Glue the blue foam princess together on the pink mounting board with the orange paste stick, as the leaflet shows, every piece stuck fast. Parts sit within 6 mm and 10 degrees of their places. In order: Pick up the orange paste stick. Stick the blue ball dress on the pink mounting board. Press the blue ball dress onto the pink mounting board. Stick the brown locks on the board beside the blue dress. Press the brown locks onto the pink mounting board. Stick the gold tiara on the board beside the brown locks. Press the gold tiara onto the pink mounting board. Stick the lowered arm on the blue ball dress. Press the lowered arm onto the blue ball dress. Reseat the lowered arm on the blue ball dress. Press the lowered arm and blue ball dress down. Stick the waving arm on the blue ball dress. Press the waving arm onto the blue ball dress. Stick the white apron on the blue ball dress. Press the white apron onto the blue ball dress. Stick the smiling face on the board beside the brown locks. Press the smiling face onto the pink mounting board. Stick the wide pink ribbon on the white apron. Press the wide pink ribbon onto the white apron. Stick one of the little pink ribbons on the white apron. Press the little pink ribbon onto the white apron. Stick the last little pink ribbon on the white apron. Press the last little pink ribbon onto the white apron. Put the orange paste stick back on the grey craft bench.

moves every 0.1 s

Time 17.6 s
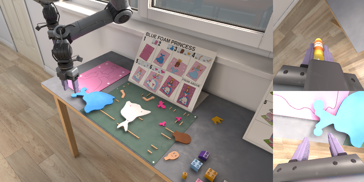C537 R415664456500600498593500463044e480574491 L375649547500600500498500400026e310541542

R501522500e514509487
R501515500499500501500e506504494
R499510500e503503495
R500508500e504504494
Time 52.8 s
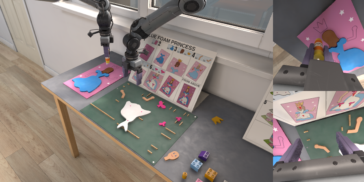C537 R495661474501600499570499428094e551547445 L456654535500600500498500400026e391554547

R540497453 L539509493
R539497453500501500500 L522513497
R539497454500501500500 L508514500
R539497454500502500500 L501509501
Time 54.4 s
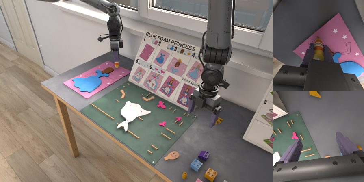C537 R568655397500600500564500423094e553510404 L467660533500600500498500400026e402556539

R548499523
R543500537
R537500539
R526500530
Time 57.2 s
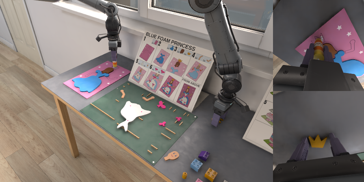C537 R593675414499600501428500431058e552540417 L464660535500600501498501400026e400556540

L505503506
R501500500 L502503506
hold
hold
R500500500500500500475
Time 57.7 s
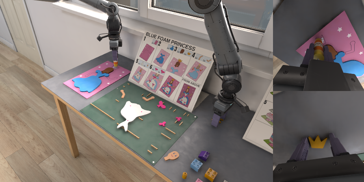C537 R593676413500600501428500430058e552540417 L466660536500600499498499400026e401556540

hold
hold
hold
hold
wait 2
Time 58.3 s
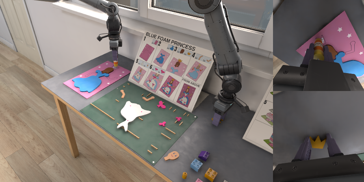C537 R593676413500600501428500430040e552540417 L466660536500600499498499400026e401556540

hold
R500499501 L499502502
R500493501 L499496502
R499486500 L495489502
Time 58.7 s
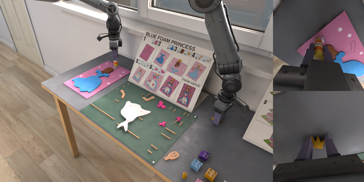C537 R593674414500600501428500430035e552539417 L465660537500600500498500400026e400556540

R496479500499499500500 L484486503
R489476499 L469488504e468494521
R471484499 L453492506e455495524
R453494498500500500500 L443494507e446497522
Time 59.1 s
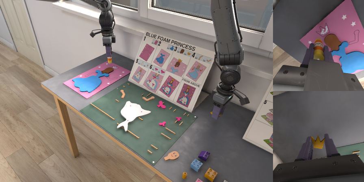C537 R587665413500600500429500430034e554526412 L453654538501600501498501400026e386554549

R441500500 L439495507e443496518
R439500505500499500500 L439495507e442493514
R442501515500491500500 L440496507e443491510
R443502523500482501500 L440496507
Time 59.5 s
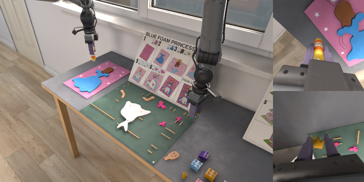C537 R561665416501600499433500426034e555520409 L426652542501600501498501400026e361551556

R446503532500477501500 L440495507
R450502538500474500500 L441495508
R453502541500474500500 L444495508
R453503541500474500500 L449496506501500500500e452483492
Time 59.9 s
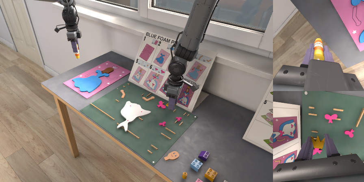C537 R539666432500600500465500406034e555525412 L400650545500600500498500400026e335545554

R453503541500474501500e500523518 L462497504
R453502542500474501500e499525522 L476498503
R455502542500474500500e497529526 L490499502
R453503541500474500500
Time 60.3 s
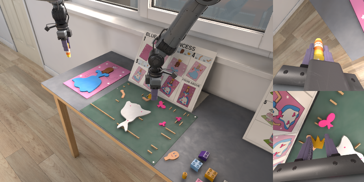C537 R518667450500600500504500400034e554536421 L389649546501600501498501400026e324541552

R453503541500474500500
R453502541500474500500 L500500500
R452502542500475500500
R453502541500475500500
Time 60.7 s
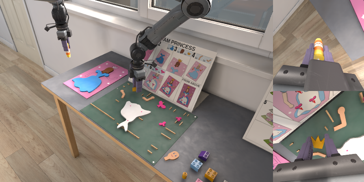C537 R497668468500600500543500410034e549551436 L388649546500600501498501400026e325541552

R453503541500474500500
R453502541500474500500e473528552
R454502543500474500500
R457502545500474500500
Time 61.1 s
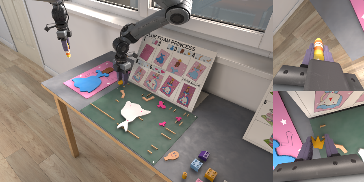C537 R477669487500600500575500434034e538563458 L388649546500600501498501400026e324541552

R463502548500478500500
R472501554500483500500
R484500559500490500500
R494500561
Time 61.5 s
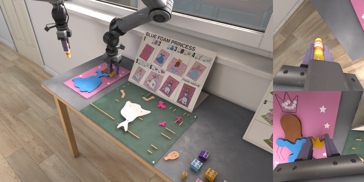C537 R464670510500600500590500456034e523567477 L388649546500600501498501400026e324541552

R501500559
R503500555
R503500541
R502499525
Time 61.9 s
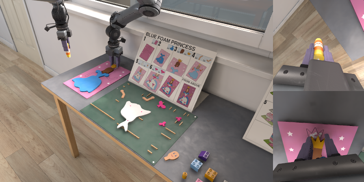C537 R465670532500600500590500456034e513565489 L388649546500600501498501400026e324541552

R501500510
R501500502
R500500500
hold
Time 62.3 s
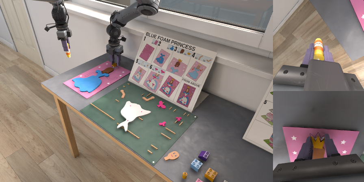C537 R465670536500600500590500456034e512564491 L388649546500600501498501400026e324541552

R500501500
R500505500500499500500
R501509500500498500500
R500510500
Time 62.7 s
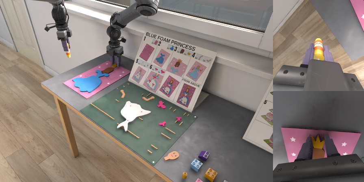C537 R465672536500600500590500457034e511565491 L388649546500600501498501400026e324541552

R500509500500499500521
R500505500
hold
hold
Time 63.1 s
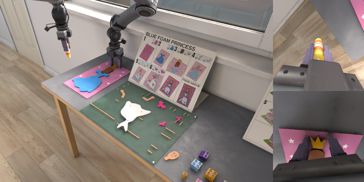C537 R465674536500600500591500458051e510566491 L388649546500600501498501400026e324541552

hold
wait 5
R500499500
R500495500
R501492499
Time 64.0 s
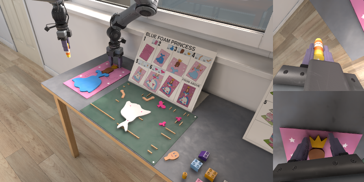C537 R465673536500600500591500458055e511565491 L388649546500600501498501400026e324541552

R507494494
R512497488
R512500486
R510503489
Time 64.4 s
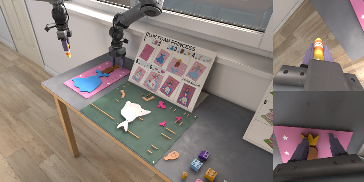C537 R470672532500600500591500458055e516564488 L389649546500600501498501400026e324541552

R505505495
R501505499
R500504500
hold
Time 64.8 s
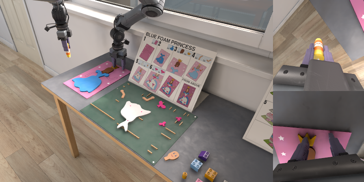C537 R471673531500600500591500458055e517565486 L389649546500600501498501400026e324541552

hold
R500495500
R499487499500501499486
R493481493
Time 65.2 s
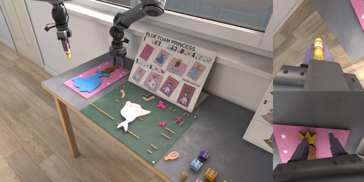C537 R470669530500600501590500457055e518564486 L388649546500600501498501400026e324541552

R486482483
R475489471
R468497461499500500500e497508493
R473500455499503500500
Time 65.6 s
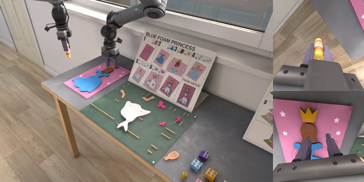C537 R459665516500600500590500457041e519566484 L388649546500600501498501400026e324541552

R483499454500509500500 L501500499
R495498462500523500500 L508501495
R502499471500536500500 L517502490
R507499477500542500500 L530503482
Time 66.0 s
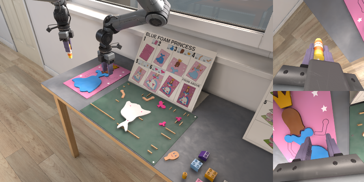C537 R457665501500600500566500425041e522571473 L393649543500600501498501400026e327542553

R510498477499542500500 L542505475499500500500
R514498475499542500500 L549506469
R516498475500543500500 L552506467e557521502
R516498475500542500500 L553506466e560519498
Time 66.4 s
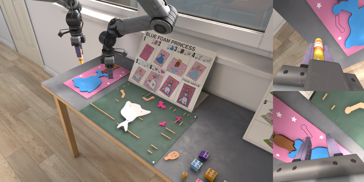C537 R463664490500600500506500400041e527573459 L415652529500600500498500400026e348552554

R517498475500542500500 L551506468
R517498475500542500500 L543508473499500500500
R516498475500542500500e514492466 L533511479
R515498476500542500500e514490467 L519514488
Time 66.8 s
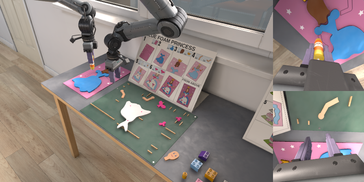C537 R470662479500600499445500416041e533571443 L432656519500600499498499400026e369559550

R516498476500542500500e513489466 L507515496
R515498475500542500500e512487465 L500509499
R515498475500542500500e511485467 L500502500
R516498477500540500500e511484470
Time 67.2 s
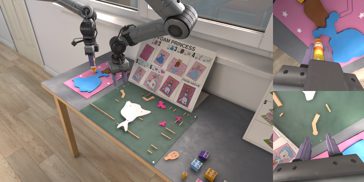C537 R476662469500600499409500458041e538566428 L433660518500600499498499400026e371561548

R515498480501536500500e510483474
R510499485501526500500
R506500490500516500500
R502500496500507500500
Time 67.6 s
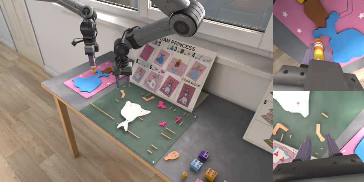C537 R481661462500600500400500500041e541560420 L433660518500600499498499400026e371561548

R500499499500502500500
hold
hold
R500506500500499500486 L500503500
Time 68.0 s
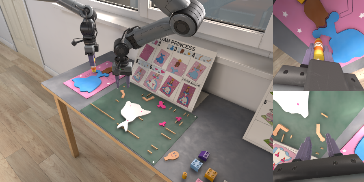C537 R481661462500600500400500501041e541560420 L433660518500600499498499400026e371561548

R500513500 L499505499
R499520500 L495503497
R499524499 L490503495
R499521499 L486503493
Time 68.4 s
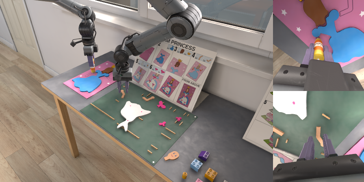C537 R481670462500600500400500500027e539563420 L431660517501600500498500400026e369561548

R499515499 L484503493
R500510500 L485503491
R500508500 L487503489
R499505499 L488503487
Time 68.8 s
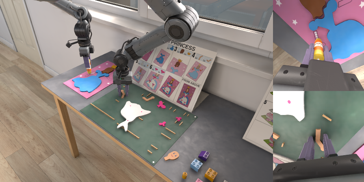C537 R481675462500600500400500500027e537565421 L426660514501600500498500400026e365562548

L488503486
L490503486e499502498
L492503487
L495503492
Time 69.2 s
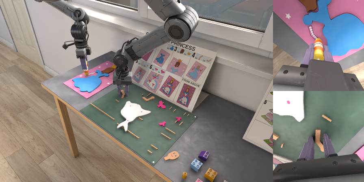C537 R481675462500600500400500500027e537565421 L423660509501600500498500400026e364563547

hold
L497503497
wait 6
R499500499500500500481
hold
hold
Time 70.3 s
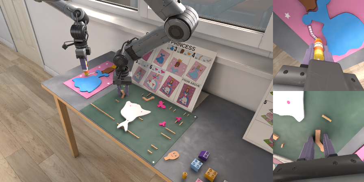C537 R481675462500600500400500500027e537565421 L423660509501600500498500400026e364563547

hold
hold
hold
R500497499 L497499498
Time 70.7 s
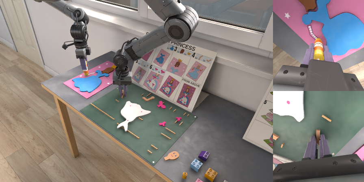C537 R481675462500600500400500500011e537565420 L423660509501600500498500400026e364563547

R500491499 L497492499
R499485500 L493487506
R498479503 L484486518
R491481508500493500500 L473489529
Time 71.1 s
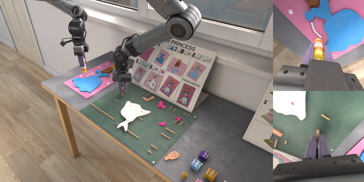C537 R481668462500600500400500500009e538563420 L419656512500600500498500400026e359560550

R483490516500480500500 L463492537500500501500
R474498525500469500500e487521530 L458494542e454475509
R469502531500463500500e481526540 L458494543e453473506
R466503535500459500500e475527545 L458493544e454473501
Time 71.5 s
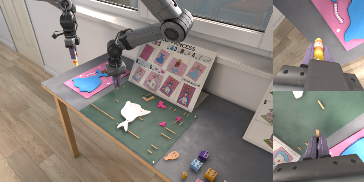C537 R471666472500600500409500459009e534571431 L402653529500600500498500400026e340550553

R465503535499458500500e472524547 L458494543e457475497
R465503535499459500500e470519549 L459494541e462477495
R465503535500459499500e470514550 L461494539
R465503534500459499500 L468495533500499501500
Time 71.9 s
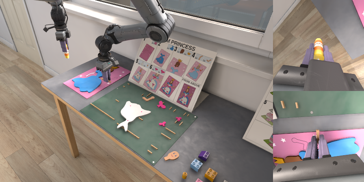C537 R455668488500600500451500413009e521579452 L384650548500600500498500400026e322539551

R465503534500459500500 L478497522
R466503535500459500500 L489499512
R467503535500459500500
R466503533500460500500
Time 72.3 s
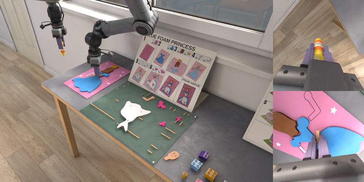C537 R440669503500600500512500401009e507579473 L378649554499600499499499400026e318537550

R468502531500462500500
R475501525500470500500
R483501518500480500500
R491501509500489500500
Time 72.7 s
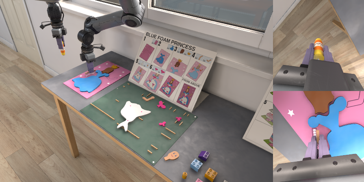C537 R429670514501600500552500415009e494576487 L378649554498600500499500400026e318537550

R497500503500495501500
hold
R501500500
hold
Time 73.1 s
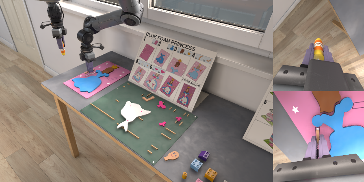C537 R428670515500600500559500419009e494575488 L378649554499600499499499400026e318537550

hold
R497505499
R495510499500501499500
R496510499
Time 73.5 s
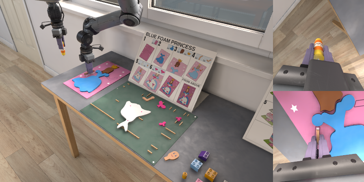C537 R427672515500600500558500418009e492576488 L378649554499600499499499400026e318537550

R498508500500500500516
R500505500
hold
hold
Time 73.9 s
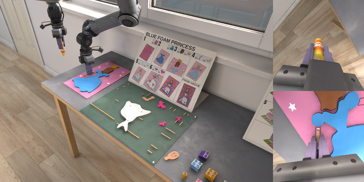C537 R427674515501600500558500418009e491576487 L378649554499600499499499400026e318537550

hold
hold
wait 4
R500499500
R500495499
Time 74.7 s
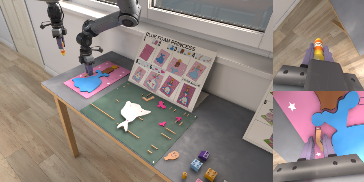C537 R426674515500600500558500418025e491576487 L378649554499600499499499400026e318537550

R502491498
R506494494
R508499490
R506504492
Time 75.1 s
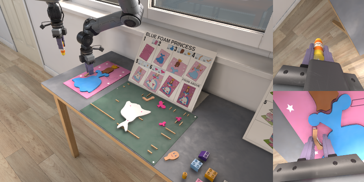C537 R429672512500600500558500418025e494576486 L378649554499600499499499400026e318537550

R502506497
R499505500 L499499501
hold
hold
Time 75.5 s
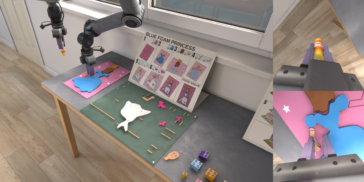C537 R429673511500600500558500418024e495576486 L378649554499600499499499400026e318536550

R499499501500501500503
R497496503
R494497507500503501500
R493501510500504501500
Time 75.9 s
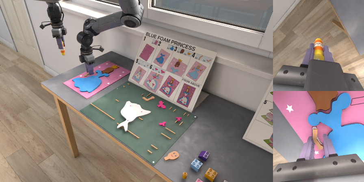C537 R428672514500600500555500417027e494576486 L378649554499600499499499400026e318537550

R495506506
R498508502500501500500
hold
hold
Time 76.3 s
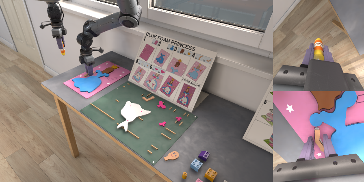C537 R427674514500600500554500416027e491577486 L378649554499600499499499400026e318536550

R500500501
R500501501500500500481
hold
R500500500
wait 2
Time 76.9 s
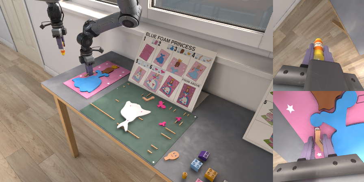C537 R427674515500600500554500416018e491577486 L378649554499600499499499400026e318537550

hold
hold
hold
R499500500503500502500
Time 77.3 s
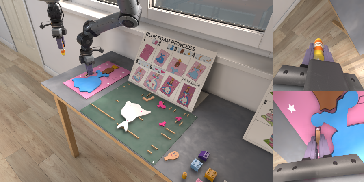C537 R427674515500600500554500416011e491577486 L378649554499600499499499400026e318536550

R499500500509500505500
R501500499512500508497
R501500499513500509500
R501499499
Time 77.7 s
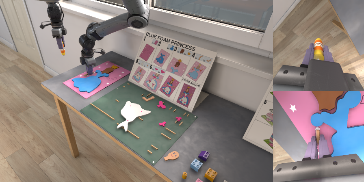C537 R426674515490598516553519417010e503576482 L378649554499600499499499400026e318536550

R501499499497500498500
R499498501489500493500
R499496502487500492500
R500496500490500493500
